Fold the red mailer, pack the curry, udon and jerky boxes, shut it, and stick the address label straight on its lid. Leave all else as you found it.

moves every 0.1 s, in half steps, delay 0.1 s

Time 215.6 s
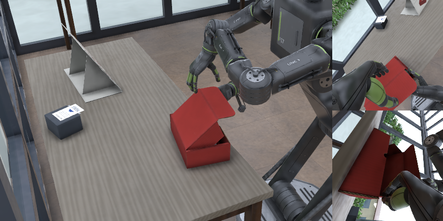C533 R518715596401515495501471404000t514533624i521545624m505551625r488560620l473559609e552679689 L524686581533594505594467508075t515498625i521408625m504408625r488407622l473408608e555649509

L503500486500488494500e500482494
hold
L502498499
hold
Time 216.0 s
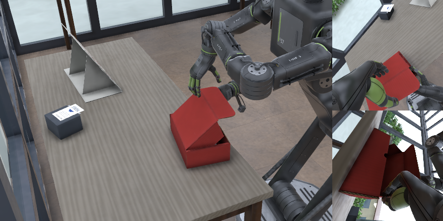C533 R518716596401515495501471404000t515533624i521545624m505551625r488560620l474559609e552680689 L525687578538592508590462519075t515498625i521408625m504408625r488407622l473408608e555644507

hold
L503524497500498500500
L504548493
L504552493
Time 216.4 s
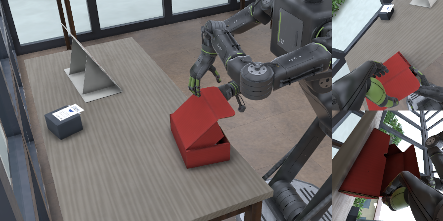C533 R518715596401515495501471404000t515533624i521545624m505551625r488560620l474559609e552680689 L525688578537592508590462519075t515498625i521408625m504408625r488407622l473408608e555645507

L503542497
L502530499
L502520499
L504510499
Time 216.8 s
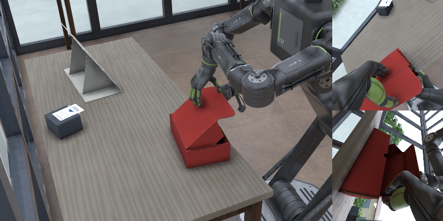C533 R518716596401515495501471404000t515533624i521545624m505551625r488560620l474559609e552680689 L525698577537592508590462519075t515498625i521408625m504408625r488407622l473408608e556650506

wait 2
Rt503512497i499495498m500495498l499501500
R500498500t501504499i500498499m500498499l499500500 Lm500499501
Rt500499500i500501500m500501500r500501500l500501500
R502500500t500497500i500503501m500503500r500504500l500503500
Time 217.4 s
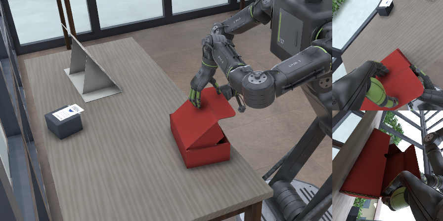C533 R518716596401515495501471404001t515532624i521545624m505551625r488560620l473559609e552680689 L525698577536593508591463519075t515498625i521408625m504408625r488407622l473408608e556651506

R506500501t500495500i500505501m500505500r500506500 Lm500499501
R510500502t501484499i500528500m500518500r500517501l500516500
R524500504t500475500i501543498m500527501r500522502l499521502 Lm500499501
R539502510t500471500i500545497m500529501r500528501l499536494e510502502
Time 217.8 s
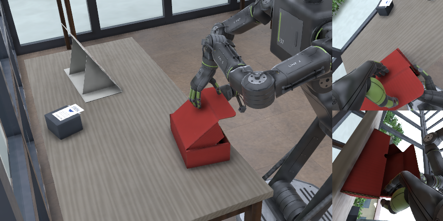C533 R519716597401515495500471404027t515521624i521561626m505564625r488573621l473571610e553680689 L525699577537593508591462519075t515498625i521408625m504408625r488407622l473408608e556651506

R550502521t500481500i500525500m499519501r500521500l500523495
R553498536t500493499m499515499r500510499l501507498
R535498564i500499501r500500499l500499501
R508494584499500496500t500501500
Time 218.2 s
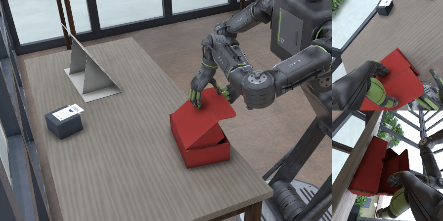C533 R529717603401515495500471404079t515499624i521595625m504592626r488597622l473596606e557680692 L525699577537593508591462519075t515498625i521408625m504407626r488407622l473408608e557651506

R482496580494502474500m500501500 L502500500
R462496563489504452500e508414558 Lm500501500
R446498544486506439500
R437500530487506437500
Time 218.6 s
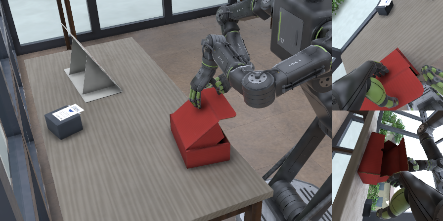C533 R524717619408538495492467406080t515500624i521594625m504594625r488594621l473595607e561666706 L525699577537593508590462519075t515498625i521408625m504407626r488407622l473408608e557651506

R434504517487506437500
R431506503485506436500
R430508491485506436500 Lm500501500
R430508483485504436500
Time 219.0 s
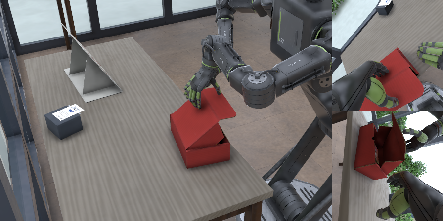C533 R510720622435575491472465411079t515500624i521594625m504594625r488594621l473595607e561652711 L525699577537592508590462519075t515498625i521408625m504407626r488407622l473408608e557651506

R432510477485504436500e438462466
R432510475485504436500e417446444
R435510471484504438500e406432423 Lm500502500
R434510465486506441500
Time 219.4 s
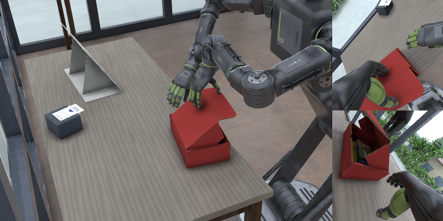C533 R496724616476595483455473415079t515500624i521594625m504594625r488594621l473595607e548644704 L525699577537592508590462519075t515498625i521408625m504408625r488407622l473408608e557651506

R448514444491506454500
R467520424495504472500 Lm501502500
R497524421498502485500
R517518430
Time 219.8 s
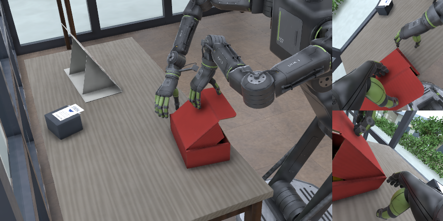C533 R488729603505597476446482417079t515500624i521594625m504594625r488594621l473595607e530635682 L525699577537592508590462519075t515498625i521408625m504408625r488407622l473408608e557651506

R526510455 Lm500501500
R525504475
hold
R505500497
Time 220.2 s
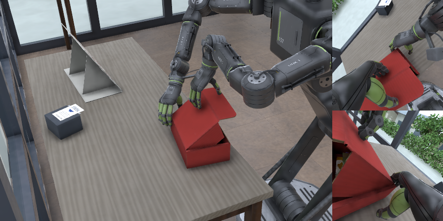C533 R492731594505597476446483418079t515500624i521594625m504594625r488594621l473595607e528639676 L525699577537592508590462519075t515498625i521408625m504408625r488407622l473408608e557651506

hold
Lm500501500
hold
Lm499501500
hold
R503498497
hold
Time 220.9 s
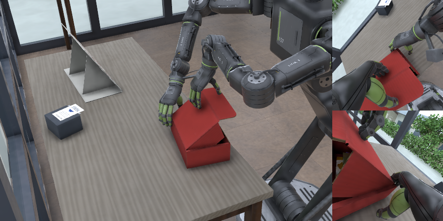C533 R492731594505597476446483418080t515500624i521594625m504594625r488594621l473595607e528639676 L525699577537592508590462519075t515498625i521408625m504408625r488407622l473408608e557651506

hold
hold
L513510499495498519500m500501501
L520520501490498539500
L520522503491498543500
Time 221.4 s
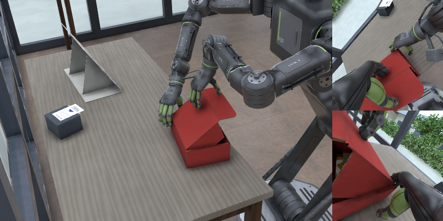C533 R492731594505597476446483418080t515500624i521594625m504594625r488594621l473595607e528640676 L526701577528596506594471521074t515498625i521408625m504409625r488407622l473408608e557652506

L514522501492498539500
L506524500493500535500m500499500
L498522500494500532500
L492520498496500526500
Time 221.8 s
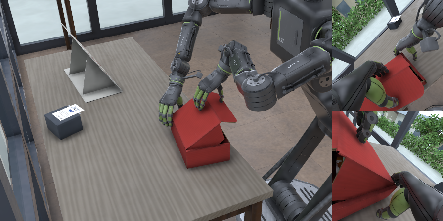C533 R492731594505597476446483418080t515500624i521594625m504594625r488594621l473595607e528640676 L527705577503600500598497522075t515498625i521408625m504409626r488407622l473408608e557654506

L489520495495500519500
L483520494497500512500
Ri500500501 L477520492499500506500e500502500
L473518491500500500500t501496500e501500496
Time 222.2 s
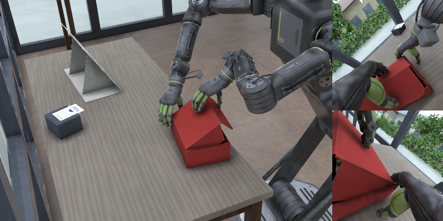C533 R492731594505597476446483418080t515500624i521594625m504594625r488594621l473595607e528639676 L524709577489599497597511521078t514501624i521408625m504408626r488407622l473408608e558657507

L471514491501500494500e501498496
L473512491503498488500t501493500e501498496
Ri500498500 L475510492503498488500t501492500e501498496
L484510496504500491500t501491500e501498496
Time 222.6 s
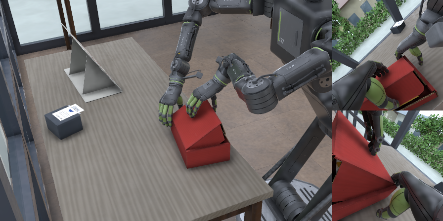C533 R492731594505597476446483418080t515500624i521596626m504594625r488594621l473595607e528639676 L518713575494600498597506522079t515502624i521408625m504408626r488407622l473408608e558656506

L494510499504500493500e502504499
L506512500t501493501e502506500
Ri501498500 L514514501501500496500m501502500e504512501
L520518503501500494500t502494501e504512501
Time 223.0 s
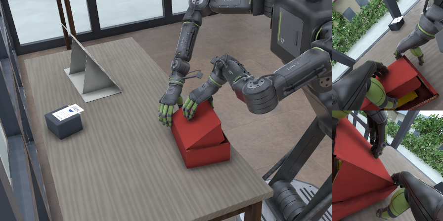C533 R492731594505597476446483418080t515500624i520595626m504594625r488594621l473595607e528639676 L517715575498600500598502522077t515499624i521407625m504405625r488407622l473408608e558657506

L524518504i499502501m500505501
L526518504m500508501
Ri500499500 L524516504i499506502m500510501r500501500
L520512503t500492501i500506501m500505501r500503500l499500500
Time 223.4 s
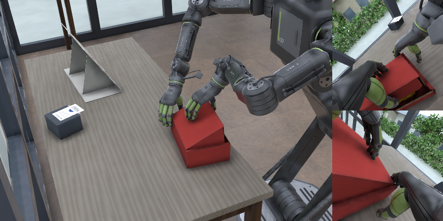C533 R492732594505597476446483418079t515500624i521594625m504594625r488594621l473595607e528640676 L519716576498600500598502522082t516499624i521403625m504400625r488407622l473408608e558658506

L516510502502500492500t500486501i500510501m500506501
Ri500501500 Lt500477500i500515501m500509501
Lt501467497i499521501m500513501
Lt501469496i499521501
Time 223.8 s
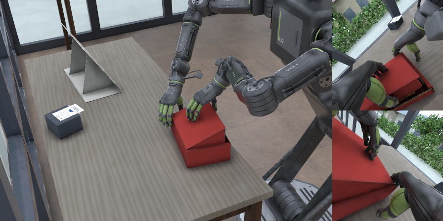C533 R492731594505597476446483418079t515500624i521593625m504594625r488594621l473595607e528640676 L521717576498600500598502522078t516494625i521403625m504398625r488406621l472409608e559658506

Lt501475497i500519501
Lt501483498i500517501m501511500
Lt500492499i500514501m501509500
Lt500495500i500512501l501502501
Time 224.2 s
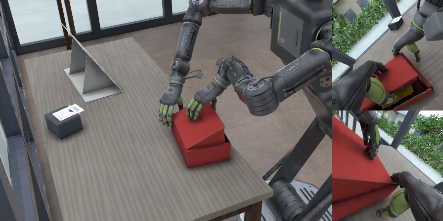C533 R492731594505597476446483418079t515500624i521594625m504594625r488594621l473595607e528640676 L521716576497600500598503522069t516486624i521403625m504399625r488406621l472409608e559658507

L506514500t500499501i500508502m500506501r500501501l501500500
L506518500t499511501i500499501m500500501r500494501l500493497
L506520500502500490500t500516500i500495501m500495501r500490500l499488495
L504520499t500516498i500491499m500494501r500491500l499488494
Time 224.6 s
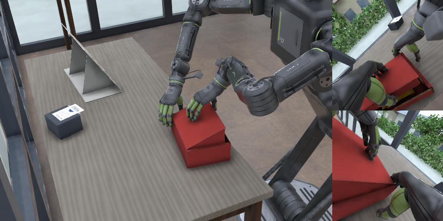C533 R492731594505597476446483418079t515500624i521594625m504594625r488594621l473595607e528640676 L521717576497600499598503522080t515496625i521403625m504400624r488405622l473407608e559659507

L504516499502500490500t500512497i500492498m501494501r500492500
L514514501503500488500t500508497i500495498
L520514501503500488500t500503499i500496498l501500500
L524514502502500490500t500499501i500499500l501501501
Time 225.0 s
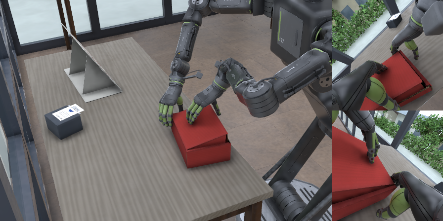C533 R492732594505597476446483418079t515500624i521594625m504594625r488594621l473595607e528640676 L522720577501600500598499522096t515514622i521394624m504391625r487393622l472396602e559660507

R494492507 L526514504502500490500m500505501l500501501
R484482517498498500500 L526516504t500498501m500508501l499500500
R478466540 L522516503i500501500m500511502
R482450566 L514514501m500511502
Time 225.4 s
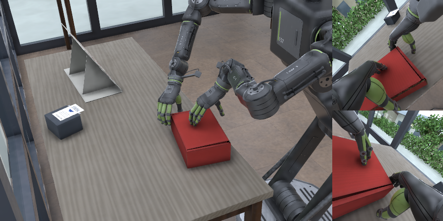C533 R490730596506597476446482417079t515500624i521594625m504594625r488594621l473595607e528638676 L525722577505600501597495522096t515513623i521393624m504386624r487393622l472397603e560662507

R500440591 Lm500512502l500498499
R522440602e546446573 L510508500m500513502
R523462572 L512490501m500514503
R514484528 L511468499501502494500m500514503e493478494
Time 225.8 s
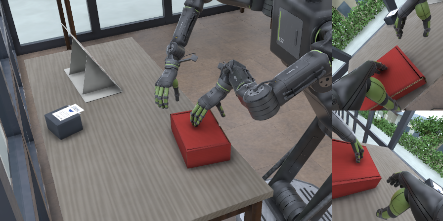C533 R489719614505597475447482417079t515500624i521594625m504594625r488594621l473595607e534626688 L526723577504600501597496522096t515512623i521394624m504389623r487393622l472396603e560662507

R504496501 L497460481503522497500m500504501
L490468458502546500500m500495499
L488474448501560502500m500493499
L488476448501564502500e543450418
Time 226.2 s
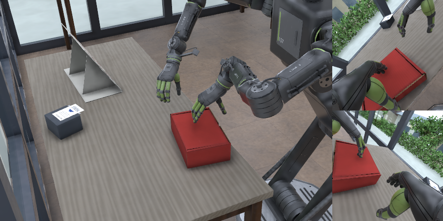C533 R490717618506597475447482417079t515500624i521594625m504594625r488594621l473595607e536624690 L526717574506600501600494505096t515513623i521394624m504399626r487393622l472396602e562656499

L488476450501564502500m500497500e545448427
L490478450501564502500e544450439
L488478448501564502500
L486478447501564502500
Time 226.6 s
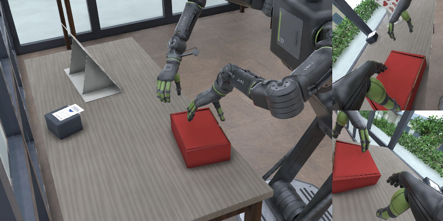C533 R491717617506597476447482417079t515500624i521594625m504594625r488594621l473595607e536624690 L523712563505600499591495459096t515512623i521394624m504394625r488393622l472396602e571646483

R502498499 L487478452501560502500e523446475
L488480456501554502500e514458485
L488480456501552504500
L490482458501552502500
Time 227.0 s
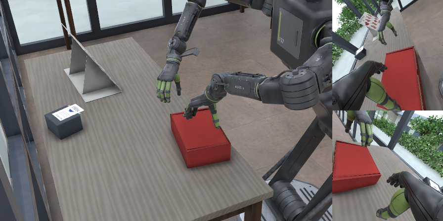C533 R491717617506597476447482417079t515500624i521594625m504594625r488594621l473595607e536624690 L520708552503600498565497424096t515512623i521394624m504394625r488393622l472396602e577635477

L492482459501554502500
L495484464501550502500
L496486468501540502500
L497490481502524500500
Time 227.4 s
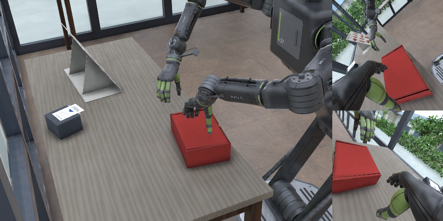C533 R491717617506597476447482417079t515500624i521594625m504594625r488594621l473595607e536624690 L517704543500600499529499404096t515512623i521394624m504394625r488393622l472396602e579639475

L501496494500510500500
hold
hold
hold
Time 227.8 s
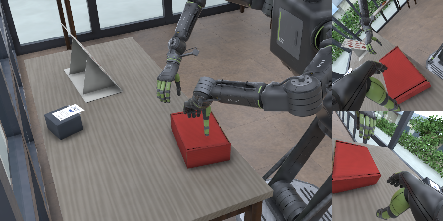C533 R491717617506597476447482417079t515500624i521594625m504594625r488594621l473595607e536624690 L517703541500600500522500402096t515512623i521394624m504394625r488393622l472396602e579640475

hold
hold
R500496500
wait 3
B502498501
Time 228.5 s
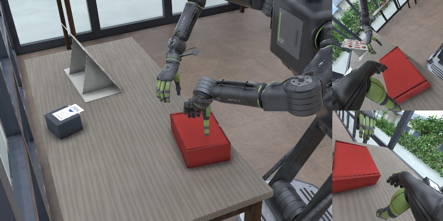C533 R490717617506597476447482417079t515500624i521594625m504594625r488594621l473595607e536624690 L517703541500600500522500403096t515512623i521394624m504394625r488393622l472396602e579639475

B507492503
B515482507
B523472511
B530463514
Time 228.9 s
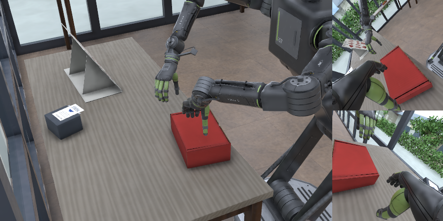C533 R487716618505597476448482417079t515500624i521594625m504594625r488594621l473595607e531624692 L515703542500600500523500403096t515512623i521394624m504394625r488393622l472396602e576640478

B536457516
B539453518
B541451519
B541452519
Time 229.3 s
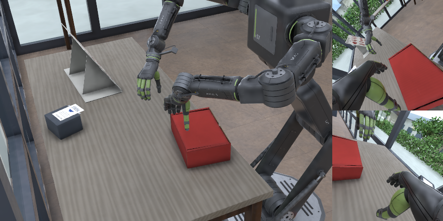C533 R466717626507597476451482414079t515500624i521594625m504594625r488594621l473595607e508624701 L497704551500600500528499404096t515512623i521394624m504394625r488393622l472396602e563640489

B539454517
B535459515
B529466513
B522474510
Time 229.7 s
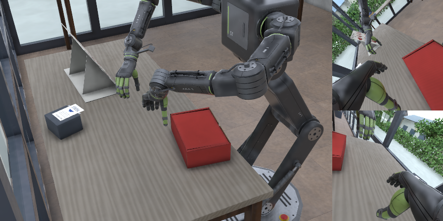C533 R443717633509597476456482412079t515500624i521594625m504594625r488594621l473595607e482624710 L478704560501600500533499406096t515512623i521394624m504394625r488393622l472396602e548639501

B513483507
B505493503
hold
hold
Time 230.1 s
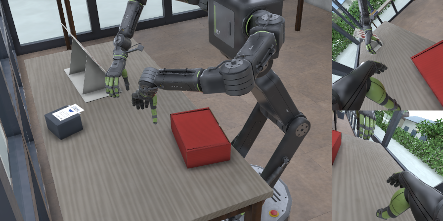C533 R435717635509597476458482411079t515500624i521594625m504594625r488594621l473595607e471624713 L471704563501600500535499406096t515512623i521394624m504394625r488393622l472396602e542639505

hold
hold
hold
hold
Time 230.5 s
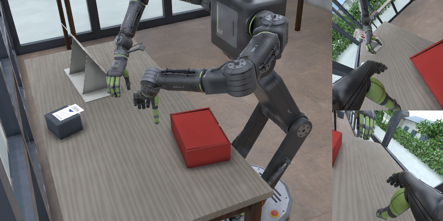C533 R436717634509597477458482411079t515500624i521594625m504594625r488594621l473595607e471624713 L472703562500600500535500406096t515512623i521394624m504394625r488393622l472396602e542640505

hold
hold
hold
hold
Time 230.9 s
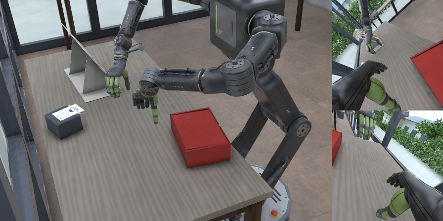C533 R435717635509597476458482411079t515500624i521594625m504594625r488594621l473595607e471624713 L471703563501600500535500406096t515512623i521394624m504394625r488393622l472396602e542639506

Rt500498500i500502500m500501500r499499500
Rt500495500i501506500m501504500r499483498l500493502
Rt500491499i502509499m501508500r501455481l503466500
Rt500491499i502508499m502510500r503450456l506447479
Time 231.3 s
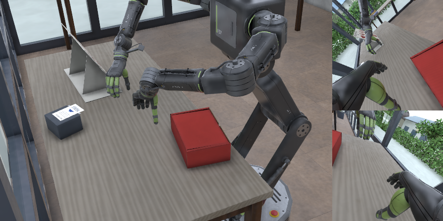C533 R435717635509597477458482411087t515496624i522599625m505597625r487582620l473588609e471624713 L471703562500600500535500406096t515512623i521394624m504394625r488393622l472396602e542639506

Ri502505499m502508500r502469451l505456454
Rm501504500r501491471l501483456
Rt500499500i500501500l500500476
Rr500500498l501502492
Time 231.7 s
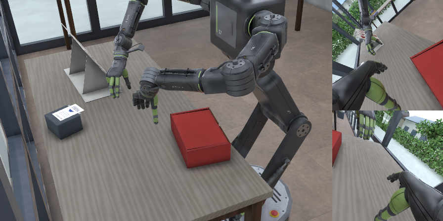C533 R435717635509597477458482411096t515488623i524605624m506606625r490540571l478538564e471624713 L471703563500600500535500406096t515512623i521394624m504394625r488393622l472396602e542640506

R499496497t500505501i500492501m500494500r500501496
R486490492500496504500t500513501i500485501m500488500
R475486486500490511500t500514501i500487500m500488500
R476490484501474526500t501511501i500489500m500488500e495520496
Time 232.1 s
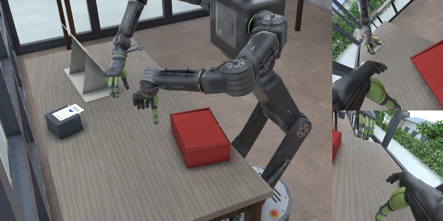C533 R433716634507597477460481410085t514495624i524594625m506597625r490540567l479539560e471624712 L471703563500600500535500406096t515512623i521394624m504394625r488393622l472396602e542640506

R484498487501460541500i500487500m500488500
R488504493501456548500t500504498i500489500m500488500
R488504493501456548500t500508499i500495500m500495500
R488504493501454548500t500510500i500498500m500495500
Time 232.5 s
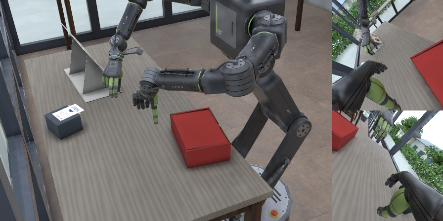C533 R428716631485596477494475403060t515506624i524580625m506582625r490540567l479539560e470629713 L471703562500600500535500406096t515512623i521394624m504394625r488393622l472396602e542640506

R485504494501454548500t500504500i500496500r500500499l500500499
R485504494501454548500t501513499i499491499m500490498r500500497l500500498
R485504494501454548500t500504500i500498500m500497500r500500499l500500499
R484504496500454549500t499500500i500503500m500501500l500500501
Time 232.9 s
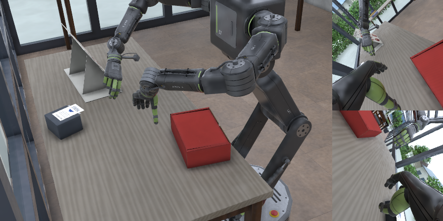C533 R423717629461587468534482408041t516518624i523573625m506575624r490540565l479539559e471636714 L471703562500600500535500406096t515512623i521394624m504394625r488393622l472396602e542640505

R484502498502456548500r500500501
R484502498510456547500t500498500
R483500495517458545500
R481500495523460546500
